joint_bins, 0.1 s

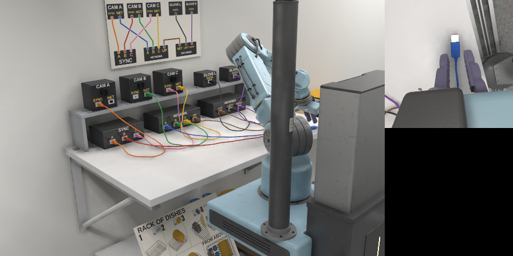R joints 20 56 -60 101 47 40 -13, 332 -518 906, -8 -41 -91, -99 17 0, 22. Torso joints 505. Base. Camera -604 895 1401, 74 -60 -30, -64 -77 -4

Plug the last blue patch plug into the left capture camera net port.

128 131 126 126 127 130 132 79 128 128 128 128
